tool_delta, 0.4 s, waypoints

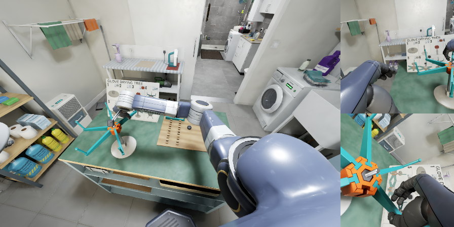R -255 471 469, 12 94 31, -88 -5 47, 21, tips 15 29 124, 23 65 126, 6 65 126, -10 41 62, -22 40 56. L -543 363 159, 43 80 42, 28 32 -90, 96, tips 15 12 123, 21 -106 124, 4 -106 125, -13 -107 122, -28 -104 102. Base. Camera 1531, 0 69 72, 100 0 0

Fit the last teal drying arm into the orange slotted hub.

R497500492500500500501t500500500i500500500m500500500r500500502l500500502 L500500500500500500500 B500500500
